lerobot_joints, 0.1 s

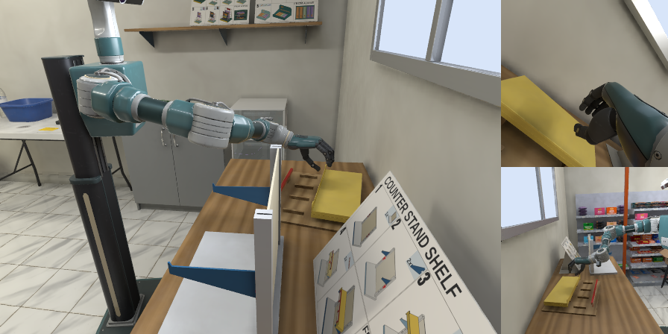R joints 81 28 -103 89 10 -76 97, 709 -92 144, 48 -22 -85, 83 -18 52, 26, tips 15 26 124, 21 67 125, 4 68 126, -12 68 122, -27 70 109. Torso joints 707. Base. Camera 432 -1005 541, 3 92 -40, 100 -5 -3
{"j1.pos": 80.7, "j2.pos": 27.8, "j3.pos": -102.5, "j4.pos": 88.9, "j5.pos": 9.8, "j6.pos": -75.9, "j7.pos": 97.2, "grip.pos": 27, "thumb_x.pos": 15.2, "thumb_y.pos": 26.3, "thumb_z.pos": 124.2, "index_x.pos": 21.1, "index_y.pos": 67.0, "index_z.pos": 125.2, "middle_x.pos": 3.9, "middle_y.pos": 67.8, "middle_z.pos": 125.5, "ring_x.pos": -12.3, "ring_y.pos": 67.8, "ring_z.pos": 121.8, "little_x.pos": -27.5, "little_y.pos": 70.2, "little_z.pos": 109.1, "t1.pos": 707.1, "forward.pos": 0.0, "left.pos": 0.0, "turn_left.pos": 0.0}

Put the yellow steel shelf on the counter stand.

{"j1.pos": 74.6, "j2.pos": 22.1, "j3.pos": -104.3, "j4.pos": 83.5, "j5.pos": 0.2, "j6.pos": -81.8, "j7.pos": 108.1, "grip.pos": 27, "thumb_x.pos": 15.4, "thumb_y.pos": 26.7, "thumb_z.pos": 123.7, "index_x.pos": 21.1, "index_y.pos": 67.5, "index_z.pos": 125.2, "middle_x.pos": 3.9, "middle_y.pos": 67.1, "middle_z.pos": 124.9, "ring_x.pos": -12.3, "ring_y.pos": 67.7, "ring_z.pos": 121.8, "little_x.pos": -27.4, "little_y.pos": 70.0, "little_z.pos": 109.1, "t1.pos": 706.4, "forward.pos": -0.1, "left.pos": 0.1, "turn_left.pos": 0.0}
